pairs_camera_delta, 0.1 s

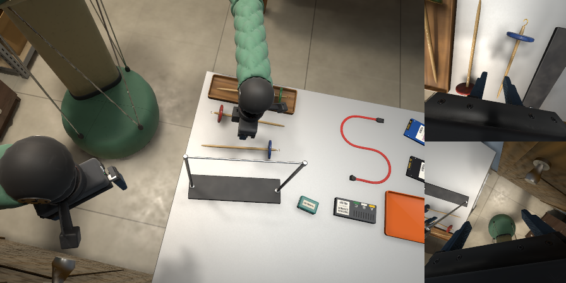R -229 110 605, -1 35 94, -87 46 -18, 110. L 95 -35 952, -5 36 93, -12 92 -36, 36. Camera 1758, 1 -35 -94

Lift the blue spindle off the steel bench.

R: position x=+0 y=+0 z=+0 rotation rx=+0.0 ry=+0.1 rz=+0.0 | L: position x=-16 y=+29 z=-7 rotation rx=+0.3 ry=+1.9 rz=-1.6
